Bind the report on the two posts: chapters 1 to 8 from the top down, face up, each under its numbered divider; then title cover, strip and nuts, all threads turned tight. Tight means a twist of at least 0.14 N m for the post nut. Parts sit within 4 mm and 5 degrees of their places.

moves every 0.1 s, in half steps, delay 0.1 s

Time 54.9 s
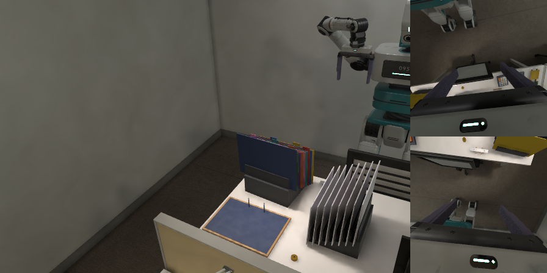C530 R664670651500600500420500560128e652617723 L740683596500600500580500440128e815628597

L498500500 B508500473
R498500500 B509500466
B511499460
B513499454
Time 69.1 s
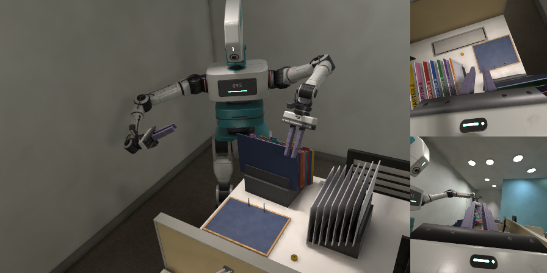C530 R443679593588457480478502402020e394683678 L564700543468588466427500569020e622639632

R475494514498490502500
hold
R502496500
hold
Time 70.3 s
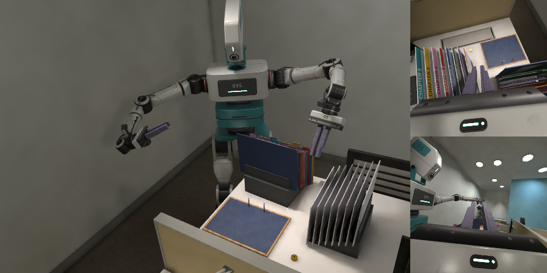C530 R438678597590458487485500401020e396683675 L591701540460583460425496567011e636647639

L597508502492494509500e541524535
L594504506492494509500e539524537
L595502512492494509500e538526541
L594500518491492507500
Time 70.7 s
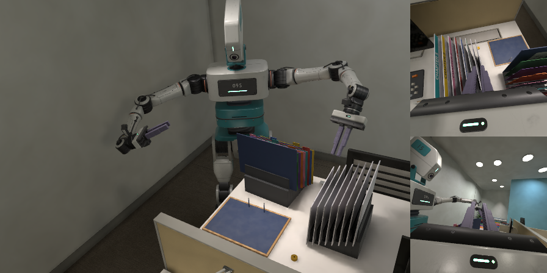C530 R438677597590458487485500401020e396683675 L612702541456577453423495564011e646654647

L594498520491492507500
L594496522491492507500
L592500521493492507500
L583510512493492507500
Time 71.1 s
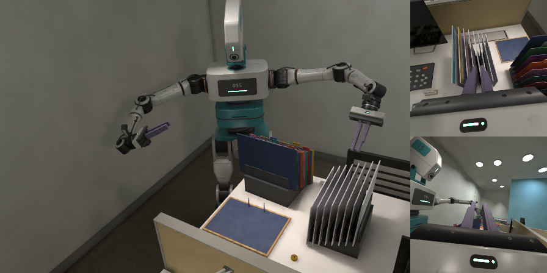C530 R438678597590458487485500401020e396683675 L633702546455571445420495559011e653659656

L571522500493494505500
L539520494496496501500
L509512493498498500500
L497504495
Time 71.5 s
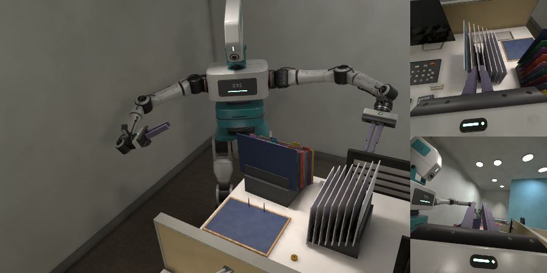C530 R438678596590458487485500401020e396683675 L645705546455567441418495557011e655664658

hold
hold
hold
R491492531500502500500 L493522493
R484484558500504500500 L488546488
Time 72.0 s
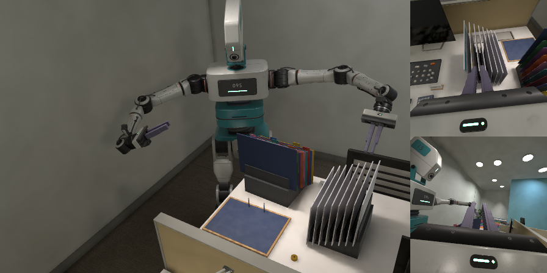C530 R438678597590458487485500401020e396683675 L645706545455567441418495556011e655664658

R491486545500504500500 L486554488
R502492514 L486550488
R504498499 L485542481
L485530479e487498480
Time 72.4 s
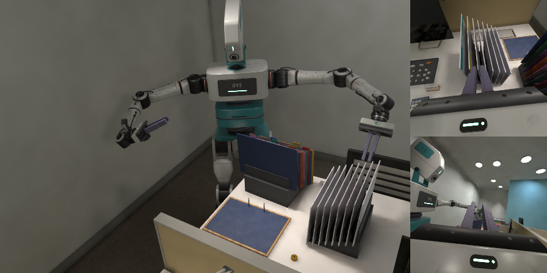C530 R436675605589458484483500401020e392681685 L642716543455567441418495556011e654667656

L488516486e490496486
L493506491500500500489
L497506495
hold
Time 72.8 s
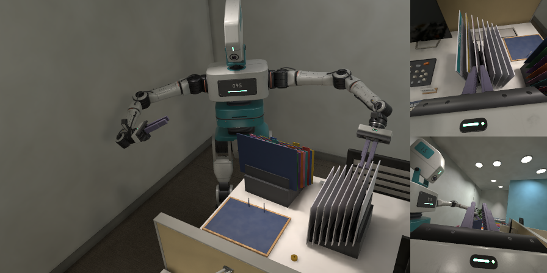C530 R436675605589458485483500401020e392681685 L639720539455567441418495557011e652667652

hold
hold
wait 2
L500500500
L500490500
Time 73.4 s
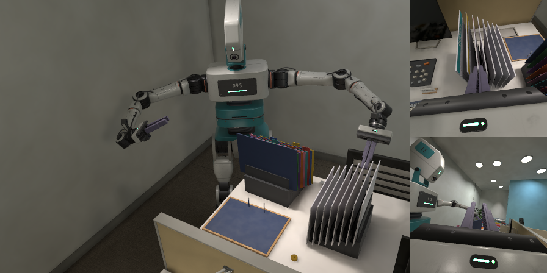C530 R436675605589458485483500401020e392681685 L639721539456567440418495556003e652667652

L500452498
L502410498
L507392505495500503500
L515398517493500505500
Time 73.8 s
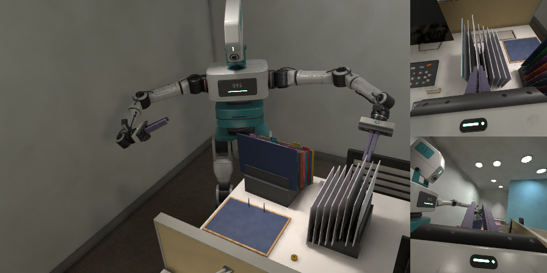C530 R436675604589458485483500401020e392681685 L640708539456568442418495556003e651663651

L529406531491500507500
L537412545489500506500
L540418553489500506500
L540420553488500508500
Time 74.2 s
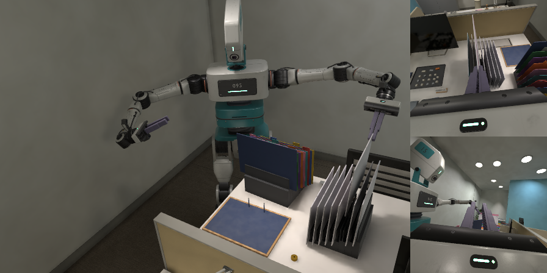C530 R436675604589458485483500401020e392681685 L647688547454563438418496557003e654660658

L540422553490500509500
L542420554490498509500e513496535
L542420554488498508500e511494532
L542420554488500508500
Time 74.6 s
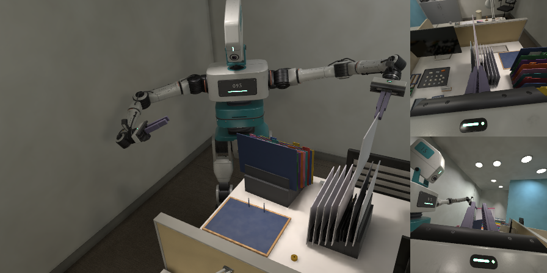C530 R436675604589458485483500401020e392681685 L656671559451557434418495556003e658660666

L542422554489500506500
L542420552489498506500
L540418551488498508500
L536418551488500508500
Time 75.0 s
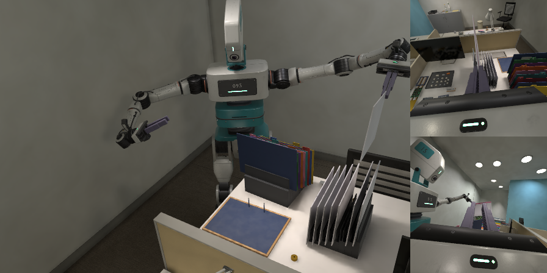C530 R436675604589458485483500401020e392681685 L666653571449549430417495556003e659657670

L521426544489502506500
L495436532489504504500
L453458516491510503500
L414482506496516499500
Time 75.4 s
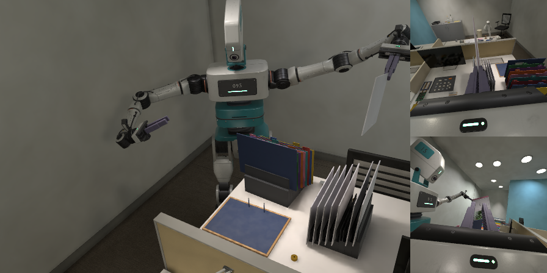C530 R436675605589458485483500401020e392681685 L667639580446543428419496559003e657652670

L396496501498518498500
L392500500499518496500
L392502500499518496500
L393504498499518496500
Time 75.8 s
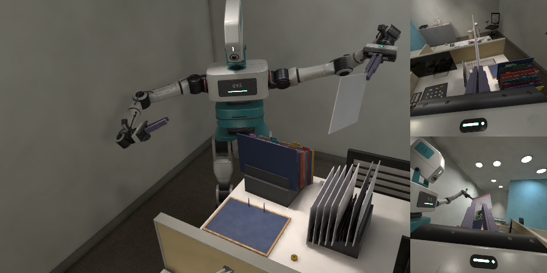C530 R436675604589458485483500401020e392681685 L645638581439544435427499568003e660658674

L393506498499520496500
L391504498498520498500
L391506498499518496500
L393506498499518496500
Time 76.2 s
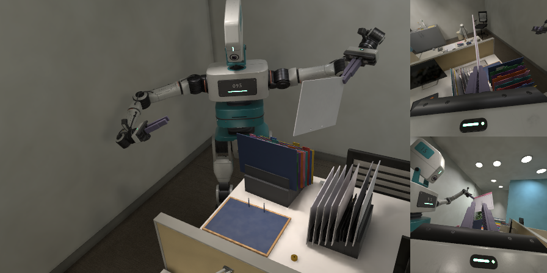C530 R436675604589458485483500401020e392681685 L621639580432547444437502578003e660659673

L393506498501518496500e492480487
L395506499501518496500e489474482
L395504499499518496500e486472477
L395506499501518496500
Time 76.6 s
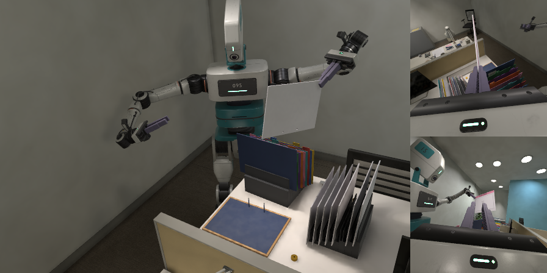C530 R436675605589458485483500401020e392681685 L598641580427551454449504586003e658655670

L396504501501518496500
L396504501501518496500
L396502503499518496500
L396500503501520496500e464462462
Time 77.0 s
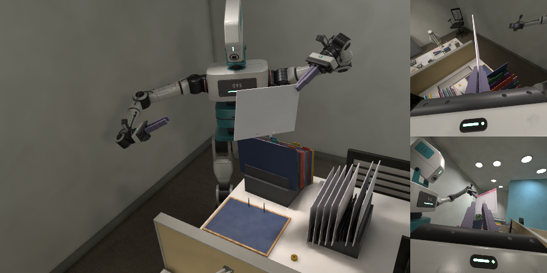C530 R436675605589458485483500401020e392681685 L575642580424555465461505592003e653648662

L398498505501522494500e456458458
L397494507501522494500e449460453
L400488518503526494500e441462452
L404482527507528495500e433462452
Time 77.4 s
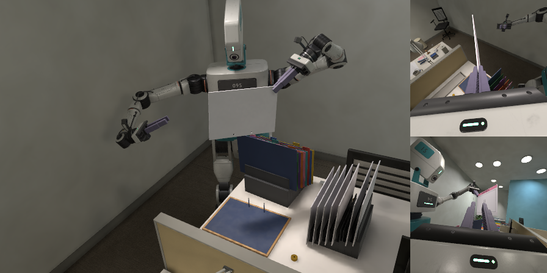C530 R436675604589458485483500401020e392681685 L552642582422560480478505597003e643639652

L404482529505528495500
L400488526503526494500
L399494524503524496500
L399496522503522496500
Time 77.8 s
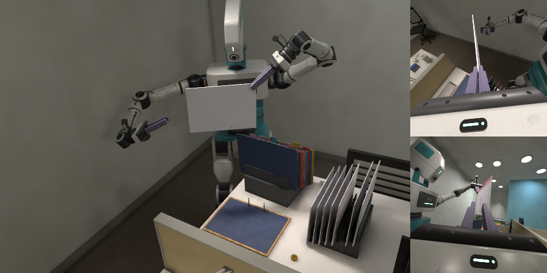C530 R436675605589458485483500401020e392681685 L530639588424565499500501600003e626631641

L406498519501522496500e416482468
L416498517500520498500e421486475
L445498511500512500500
L475498506500504502500
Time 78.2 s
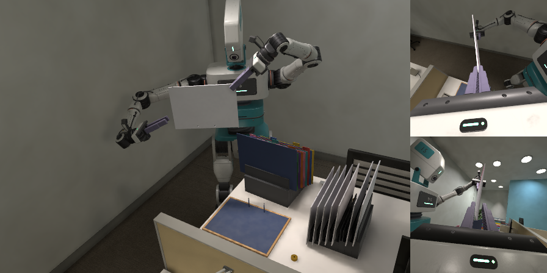C530 R436675605589458485483500401020e392681685 L510639592427568512516500599003e607627634

L494498501
hold
hold
hold
R529492497
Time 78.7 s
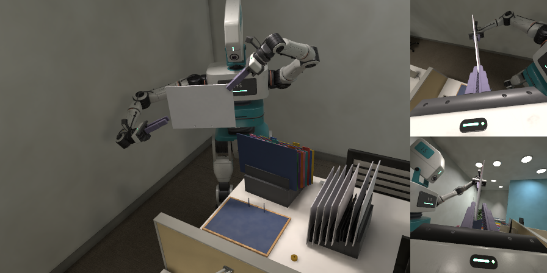C530 R436675604589458485483500401020e392681685 L509639593427567512517500599003e604627633

R554482493498500498500 L500498500501500504500
R558478493
R548480492
R529484495
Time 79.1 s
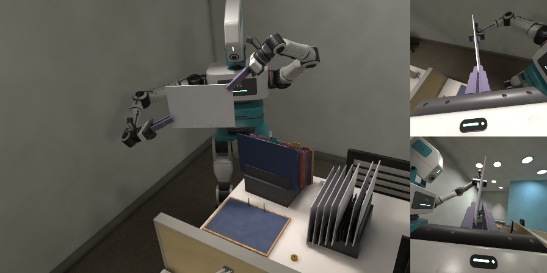C530 R445672603589457485483500401020e392681685 L509639592426567513517500599003e605628633

R514492498500500500480
R506498499
hold
R502500500
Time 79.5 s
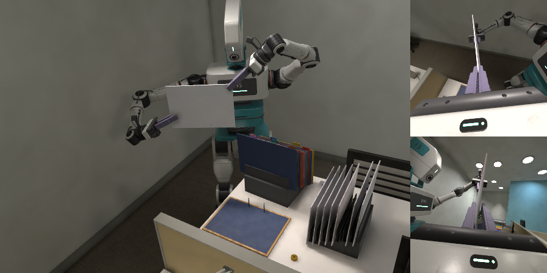C530 R450670603589456485483499401006e392680685 L509639593427567513517500599003e605628633

hold
hold
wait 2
L500500500500500500517
R500498500 L500498500
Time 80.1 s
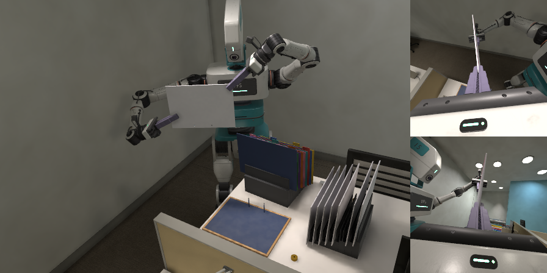C530 R450670603589456485483500401003e392680686 L509639592427567513517500599003e605628633

R500496500 L500498500
L500498500
hold
hold
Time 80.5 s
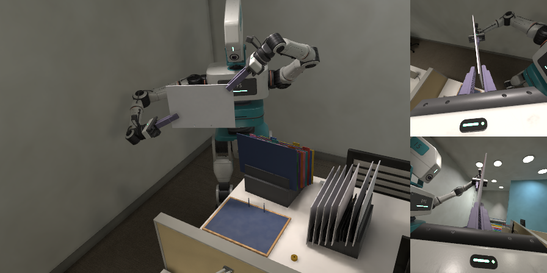C530 R450669603589457485483500401003e392680686 L509639592427567513517500599020e604627633

hold
L502498500
L510492500
L537466494
R503502496503502496500 L567452489500500498500
R513520472513504492500e504502488 L574500492498502489500
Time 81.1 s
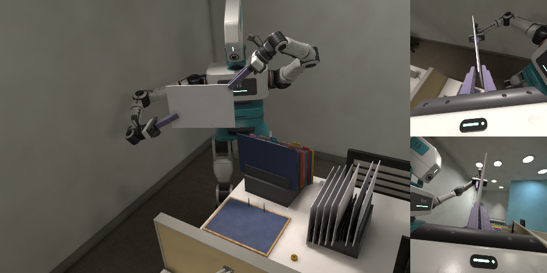C530 R450669602589457485483500401003e392680686 L512635592427567513517500599020e605627633

R521542447525508486500e508510475 L567562497495502481500
R525552435529510485500 L561594496494502477500
R527554436531510485500 L559600498494504475500e541514507
R526554439531510485500 L560598496496506473500e531510507
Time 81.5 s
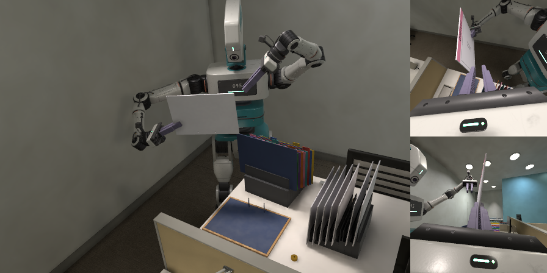C530 R454677593584453473478517404003e393682681 L527644590435575511518501598020e613629635

R526558441531510485500 L564594490497506471500
R528560442531508485500 L569592485495506471500
R530562444531508485500 L569592485493504470500
R531564448531508485500 L569592487493504470500
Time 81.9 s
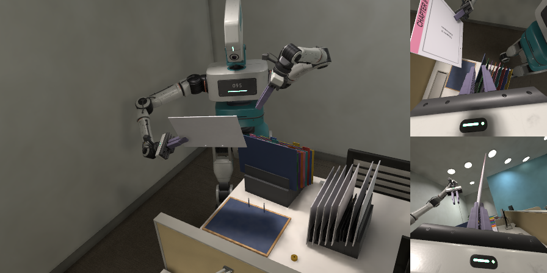C530 R460690579576453455475542413003e396688675 L541665588452587510522501597020e619632636

R532568455531508485500 L563584488494504473500
R535572459531508485500 L538552492497504483500
R536574463531506485500 L512518498
R536574467531504485500 L502500500500500498500
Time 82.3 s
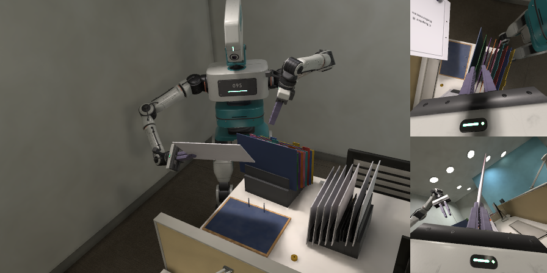C530 R467706569568458440475564428003e400695670 L554682586469595508525500597020e623635636

R537574472531506485500e524528480
R538572478531506485500
R537570482531504485500
R535568486531504485500
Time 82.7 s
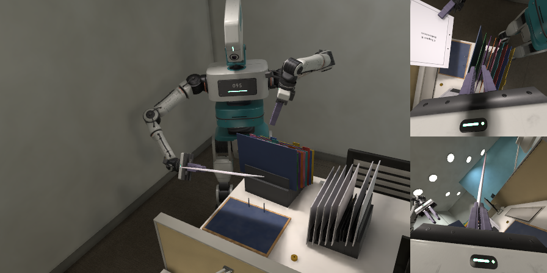C530 R475722562560467427481583447003e406702666 L554682586470595508525500597020e623635636

R535566487533504487500
R536566492533504487500
R537566494531504485500e522524489
R537568494531504485500e524524488
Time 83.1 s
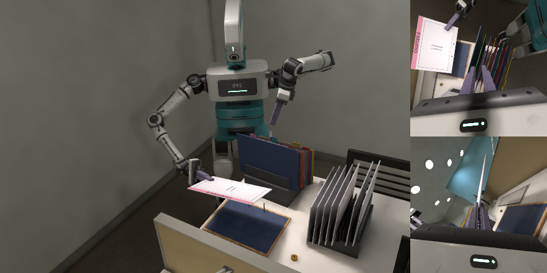C530 R483737559555482418488595471003e410708665 L554682586470595508525500597020e623635636

R537572494531504487500e528528488
R537582496526504488500e536534488
R535586496522504489500e543538485
R523562498513502494500
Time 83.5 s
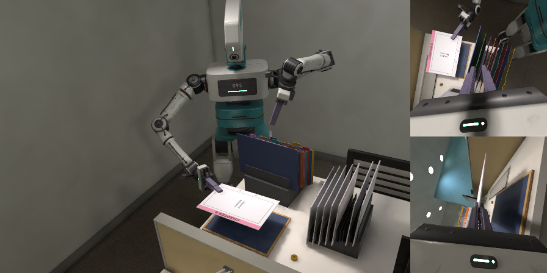C530 R491754558550496414497600494003e416714662 L554682586470595508525500597020e623635636

R508530499
R500512500
hold
R500500502498500498500
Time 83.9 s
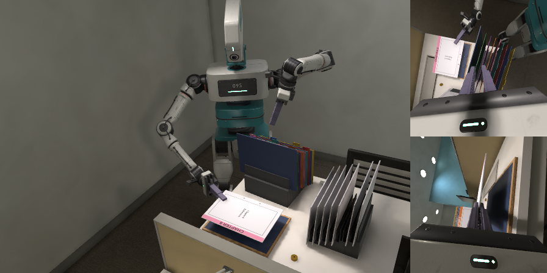C530 R494764557550501413499600500003e421718661 L554682586470595508525500597020e623635636

hold
hold
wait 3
R498496500
hold
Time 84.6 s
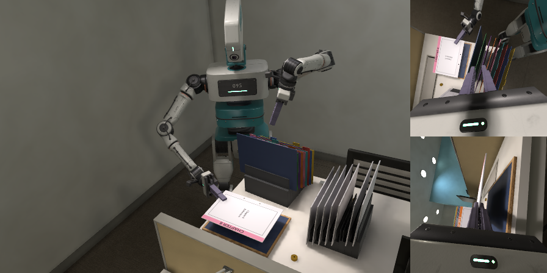C530 R494764558550500413500600500003e421718661 L554682586470595508525500597020e623635636

hold
hold
R513502510 L522520500499512496491e506502501
R523504522 L546542502499526492500e514512500
R527506523 L554552503499530492500
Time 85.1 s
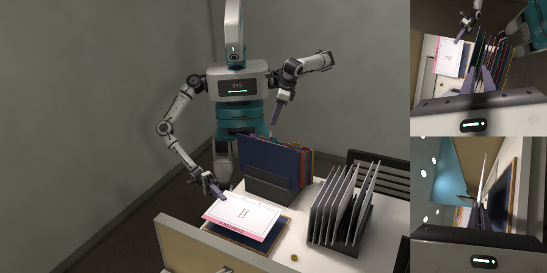C530 R495764558550500413500600500003e421718661 L556684586471595509529500596020e623635636

R519506517 L552550503499530492500
R512506512 L553542501499530492500
R507506507 L553536501499530492500
R504506503 L544548503501526492500
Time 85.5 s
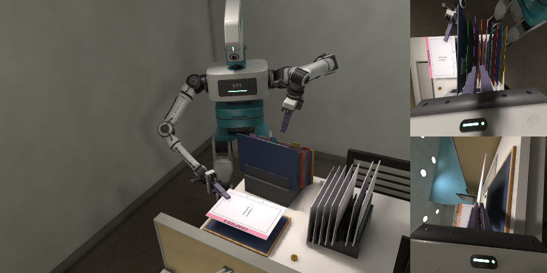C530 R499766562550500413500600500003e422721663 L568694586480597514550498586011e627640636

R502508502 L531560507501520494500
R500510500 L515546507501512496500
R500512500 L504520503
R500514500
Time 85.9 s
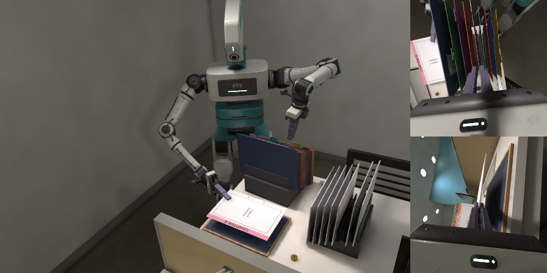C530 R500768563550500413500600500003e423722663 L575705587486598517563495578011e630645635

R500516500
R500510500 L500500500
hold
hold
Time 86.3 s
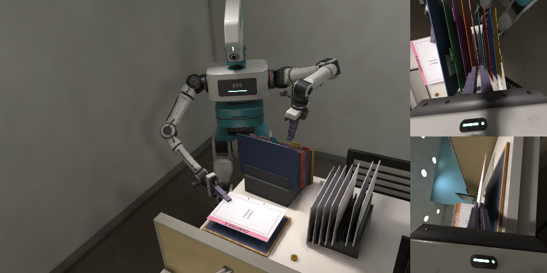C530 R500770563550499413501600500003e425723662 L575706587487598517563495578011e630645635

hold
R500512500499500506500
R500522502498500510500 L500504500e499494504
R500530502500500512500 L502526502
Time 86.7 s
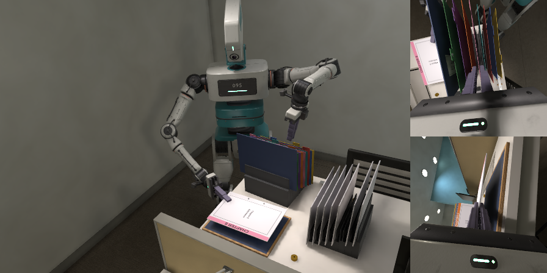C530 R500771563550498413501600499003e425723662 L575706587487598517563495578011e630645635

R500534502501500516500 L501550506
R500532502501500516500 L501562508
R501506496497502508506 L501558508
R500502500 L498548510
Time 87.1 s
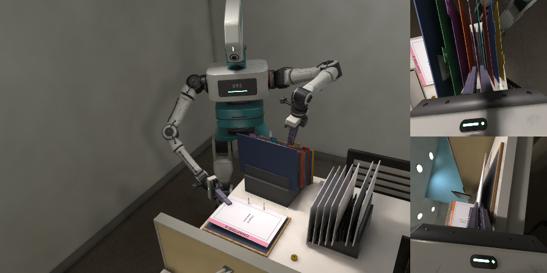C530 R500776563550502413494600499003e427725662 L575717589487598517563495578011e632648635

L495538507
R500500498 L495526503
R500500500 L500514502498498500489
L500508500
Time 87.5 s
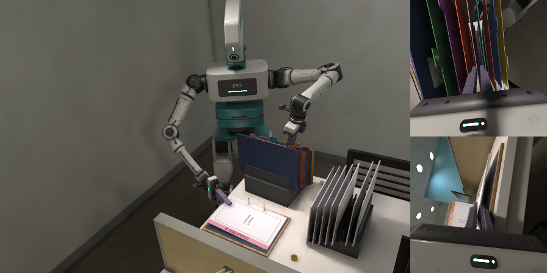C530 R500777563549502413493600498009e428725662 L574724590487598517563495578011e633651635

L500504502500500500500
R496500499
R492500501
R486498502
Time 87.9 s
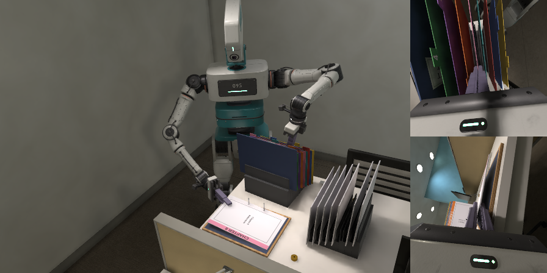C530 R499777563549502413493600498009e428725662 L574725590486598516562496578001e633652635

R473498506
R445496523e461478514
R427496539
R447498528
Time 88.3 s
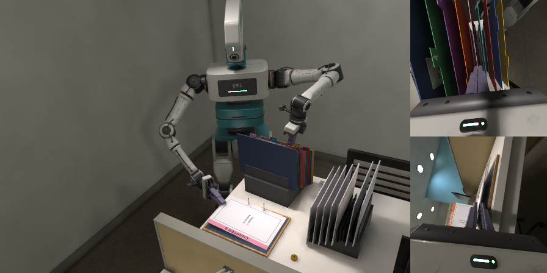C530 R490776566549502413493600499009e423723664 L574725590486598516563496578000e634652635

R482500511
hold
hold
hold
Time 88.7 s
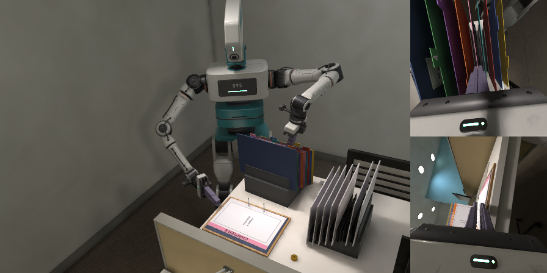C530 R486776569549502413493600498008e418721667 L574725590486598516563496578000e634652635

hold
R502502500
hold
R500502500
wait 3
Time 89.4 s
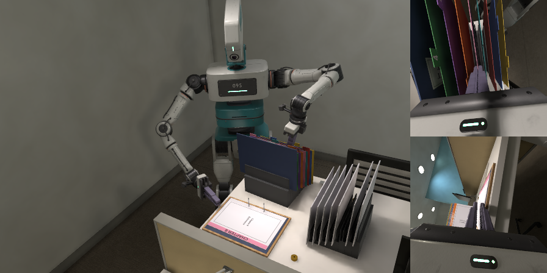C530 R486777569549502413493600498008e418721667 L574725590486598516563496578000e634652635

R487494492495500503511 L500474500
R473488481489500506500 L498450498e489476502
R467484478487500508500 L498440498e489474502
R467484480485502508500 L496440501e491476503
